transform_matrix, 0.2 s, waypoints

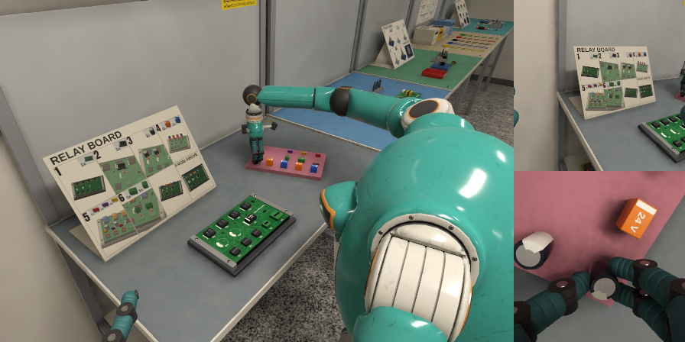R 559 -364 42, -4 2 -100, -67 74 4, 12, tips 0 -14 145, 12 15 147, -12 15 146. L 349 478 326, 76 -64 -7, -64 -77 6, 126, tips 0 75 145, 12 -74 147, -12 -74 147. Base. Camera 61 555 664, 40 -74 -55, -88 -47 -1
right matrix: -0.741 -0.670 -0.039 0.559 -0.671 0.741 0.023 -0.364 0.014 0.043 -0.999 0.042; gripper: 0.012; thumb: 0.000 -0.014 0.145; index: 0.012 0.015 0.147; middle: -0.012 0.015 0.146
left matrix: 0.090 -0.640 0.763 0.349 -0.003 -0.766 -0.642 0.478 0.996 0.056 -0.071 0.326; gripper: 0.126; thumb: 0.000 0.075 0.145; index: 0.012 -0.074 0.147; middle: -0.012 -0.074 0.147
base: 0.000 0.000 0.000

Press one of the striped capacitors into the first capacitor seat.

right matrix: -0.741 -0.670 -0.039 0.559 -0.671 0.741 0.023 -0.363 0.013 0.043 -0.999 0.049; gripper: 0.000; thumb: 0.000 -0.004 0.141; index: 0.012 0.007 0.144; middle: -0.012 0.009 0.144
left matrix: 0.090 -0.640 0.763 0.349 -0.003 -0.766 -0.642 0.479 0.996 0.056 -0.071 0.326
